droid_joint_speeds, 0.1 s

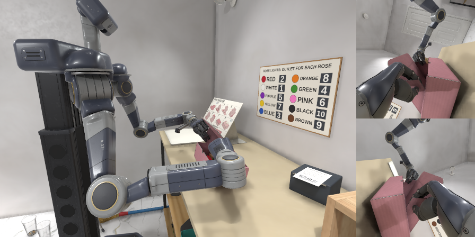R joints 60 38 -58 74 114 -82 -117, 508 -166 125, 50 63 -59, -28 76 58, 0, tips 9 39 121, 24 53 125, 6 54 124, -11 43 56, -22 42 51. L joints 48 31 -56 82 104 -71 -111, 508 57 125, 49 -64 -59, 29 76 -58, 0, tips 9 -39 122, 25 -53 126, 6 -53 124, -10 -43 56, -22 -42 51. Torso joints 566. Base. Camera 275 -779 414, 11 97 -21, 99 -11 -2

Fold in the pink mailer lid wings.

[0.03, 0.12, -0.08, 0.06, 0.07, 0.00, 0.13, 1.00, -0.090, -0.108, 0.042, 0.030, 0.112, 0.059, 0.003, 0.028, 0.017, 0.000, 0.000, 0.000, 0.000, 0.000, 0.000, -0.01, 0.10, 0.00, 0.05, 0.00, -0.04, 0.16, 1.00, -0.096, 0.101, 0.041, 0.036, -0.110, 0.057, 0.004, -0.033, 0.021, 0.000, 0.000, 0.000, 0.000, 0.000, 0.000, -0.007, 0.000, 0.000, 0.00]
